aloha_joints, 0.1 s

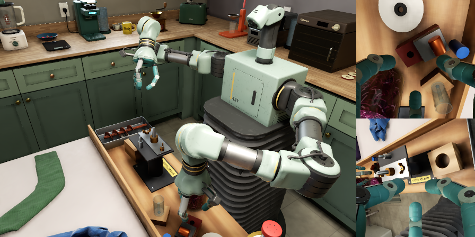R joints 87 61 -46 122 -111 104 -7, 450 -212 280, 41 50 -76, -62 -46 -64, 31, tips 0 -24 147, 19 11 146, -20 12 146. L joints 91 42 -80 91 -133 126 35, 536 254 113, 0 0 -100, 86 50 0, 60, tips 0 39 147, 33 -19 147, -32 -19 147. Torso joints 281. Base. Camera 841 647 725, -46 -71 -54, -84 54 1
[1.593, 0.738, -1.390, 1.590, -2.327, 2.198, 0.606, 0.42, 0.000, 0.039, 0.147, 0.033, -0.019, 0.147, -0.032, -0.019, 0.147, 1.512, 1.058, -0.805, 2.133, -1.939, 1.810, -0.129, 0.22, 0.000, -0.024, 0.147, 0.019, 0.011, 0.146, -0.020, 0.012, 0.146, 0.281, 0.000, 0.000, 0.000]

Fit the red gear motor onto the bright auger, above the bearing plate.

[1.593, 0.738, -1.390, 1.590, -2.327, 2.198, 0.606, 0.45, 0.000, 0.066, 0.147, 0.023, -0.013, 0.149, -0.024, -0.014, 0.149, 1.512, 1.058, -0.805, 2.133, -1.938, 1.810, -0.129, 0.23, 0.000, -0.025, 0.146, 0.020, 0.012, 0.146, -0.021, 0.012, 0.146, 0.281, 0.000, 0.000, 0.000]
